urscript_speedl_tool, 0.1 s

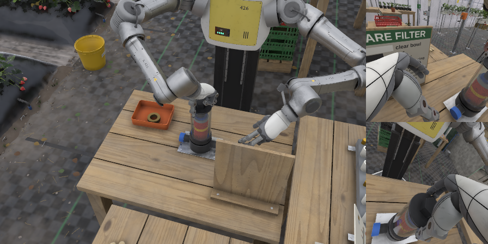R 47 955 962, -1 100 1, 75 0 66, 73, tips 11 6 134, 26 95 135, 6 94 135, -11 47 60. L 217 984 854, -55 76 34, 53 0 85, 85, tips 10 0 134, 25 -101 136, 7 -101 135, -11 -44 71. Base. Camera 1186, -2 73 68, 100 2 0

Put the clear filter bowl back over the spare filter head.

speedl(in_tool([-0.002, -0.005, 0.001, 0.07, 0.05, 1.90]), a=5) # right
rq_move(112) # right
set_thumb([0.000, -0.011, 0.000]) # right
set_index([0.000, 0.000, 0.000]) # right
set_middle([-0.001, 0.010, 0.000]) # right
set_ring([0.000, 0.000, 0.000]) # right
speedl(in_tool([0.000, 0.000, 0.000, 0.00, 0.00, 0.00]), a=5) # left
rq_move(46) # left
set_thumb([0.000, 0.000, 0.000]) # left
set_index([0.000, 0.000, 0.000]) # left
set_middle([0.000, 0.000, 0.000]) # left
set_ring([0.000, 0.000, 0.000]) # left
set_base([0.000, 0.000, 0.00])
